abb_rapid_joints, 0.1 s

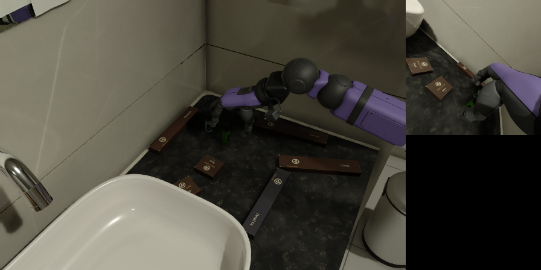R joints 3 32 76 -14 -61 6, 696 16 104, 17 2 -99, 98 9 17, 63, tips 15 8 122, 24 86 123, 7 86 123, -9 31 78, -18 33 69. Torso joints 433. Camera 393 636 703, 39 -63 -67, -86 -51 -1
MoveAbsJ [3.3,32.1,76.0,-13.6,-60.8,6.0], vmax, fine, tool0;
g_MoveTo 62.7;
Set_thumb [14.9,8.4,122.3];
Set_index [23.6,86.3,122.9];
Set_middle [6.6,86.0,122.5];
Set_ring [-8.8,31.4,78.2];
Set_little [-18.0,32.5,69.5];
Set_torso [432.8];

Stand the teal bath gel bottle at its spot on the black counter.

MoveAbsJ [6.5,39.3,63.0,-16.9,-53.9,5.4], vmax, fine, tool0;
Set_thumb [14.9,8.2,122.3];
Set_index [23.6,86.5,122.9];
Set_middle [6.6,86.1,122.5];
Set_ring [-8.8,31.4,77.6];
Set_little [-17.8,32.9,70.1];
